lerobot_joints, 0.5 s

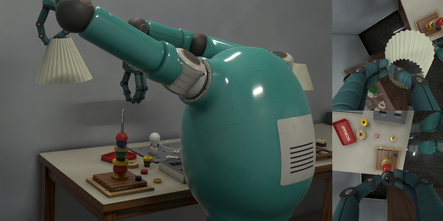R joints 110 18 -63 88 97 -99 -84, 361 120 313, 1 1 -100, -100 2 -1, 23, tips 0 -21 145, 12 19 147, -12 20 146. L joints 133 96 -86 97 -74 115 -100, 390 424 501, 13 17 -98, -61 -76 -21, 0, tips 0 9 145, 12 -6 146, -12 -6 146. Torso joints 473. Base. Camera -885 1181 601, 70 -69 -19, -69 -72 7
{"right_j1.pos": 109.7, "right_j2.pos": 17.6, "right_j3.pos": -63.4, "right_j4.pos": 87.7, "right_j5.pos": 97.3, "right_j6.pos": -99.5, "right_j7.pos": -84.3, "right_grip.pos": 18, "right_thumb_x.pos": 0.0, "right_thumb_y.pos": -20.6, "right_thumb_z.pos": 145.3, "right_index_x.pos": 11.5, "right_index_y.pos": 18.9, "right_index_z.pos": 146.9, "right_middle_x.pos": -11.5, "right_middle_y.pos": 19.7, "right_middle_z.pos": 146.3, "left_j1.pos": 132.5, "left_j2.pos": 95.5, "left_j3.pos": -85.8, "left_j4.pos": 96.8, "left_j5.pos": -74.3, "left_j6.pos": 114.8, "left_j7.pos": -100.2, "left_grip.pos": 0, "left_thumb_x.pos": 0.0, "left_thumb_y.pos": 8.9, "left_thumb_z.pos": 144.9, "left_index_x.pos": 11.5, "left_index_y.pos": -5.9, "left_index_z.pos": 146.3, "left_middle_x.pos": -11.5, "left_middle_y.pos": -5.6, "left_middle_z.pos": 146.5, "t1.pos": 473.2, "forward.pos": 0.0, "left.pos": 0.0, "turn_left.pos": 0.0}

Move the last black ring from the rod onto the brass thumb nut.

{"right_j1.pos": 99.4, "right_j2.pos": 27.4, "right_j3.pos": -70.7, "right_j4.pos": 107.6, "right_j5.pos": 91.2, "right_j6.pos": -91.6, "right_j7.pos": -73.7, "right_grip.pos": 6, "right_thumb_x.pos": 0.0, "right_thumb_y.pos": -12.6, "right_thumb_z.pos": 142.7, "right_index_x.pos": 11.5, "right_index_y.pos": 11.3, "right_index_z.pos": 144.7, "right_middle_x.pos": -11.5, "right_middle_y.pos": 13.2, "right_middle_z.pos": 144.5, "left_j1.pos": 132.7, "left_j2.pos": 95.5, "left_j3.pos": -85.7, "left_j4.pos": 96.8, "left_j5.pos": -74.3, "left_j6.pos": 115.0, "left_j7.pos": -100.1, "left_grip.pos": 0, "left_thumb_x.pos": 0.0, "left_thumb_y.pos": 1.9, "left_thumb_z.pos": 141.6, "left_index_x.pos": 11.5, "left_index_y.pos": -0.4, "left_index_z.pos": 144.0, "left_middle_x.pos": -11.5, "left_middle_y.pos": -0.4, "left_middle_z.pos": 144.3, "t1.pos": 472.9, "forward.pos": -0.1, "left.pos": -0.1, "turn_left.pos": 0.0}
